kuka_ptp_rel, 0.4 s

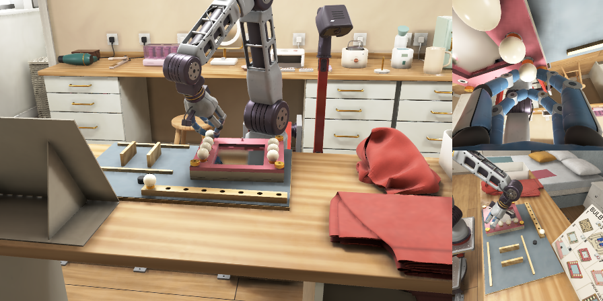R joints 27 8 116 -4 91 85, 568 -148 893, -54 19 -82, -35 -94 1, 24, tips 18 -19 147, 18 21 147, -18 6 143, -18 -6 142. Torso joints 180. Base. Camera 1786 86 1314, -92 -15 -37, -15 99 -2

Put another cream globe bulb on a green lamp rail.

PTP_REL {A1 0.00, A2 0.15, A3 0.24, A4 0.00, A5 -0.39, A6 0.03}
GRIP(24.4)
SET_thumb({thumb_x 0.0, thumb_y -14.7, thumb_z 5.1})
SET_index({index_x 0.0, index_y 20.6, index_z 7.1})
SET_middle({middle_x 0.0, middle_y 6.7, middle_z 2.7})
SET_ring({ring_x 0.0, ring_y -5.9, ring_z 2.2})
